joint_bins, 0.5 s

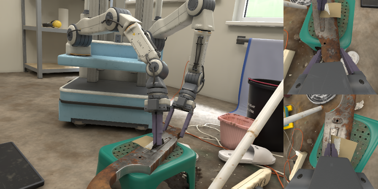R joints -43 70 60 -28 30 95, 800 215 187, 43 7 -90, -45 -85 -28, 2. L joints 36 55 129 -66 -36 -4, 645 289 162, 48 -32 -82, -55 -84 1, 63. Torso joints 92. Camera 1496 141 512, -97 1 -24, -1 100 9

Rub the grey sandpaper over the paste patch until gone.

138 130 124 135 127 112 12 128 128 128 128 128 128 192 128
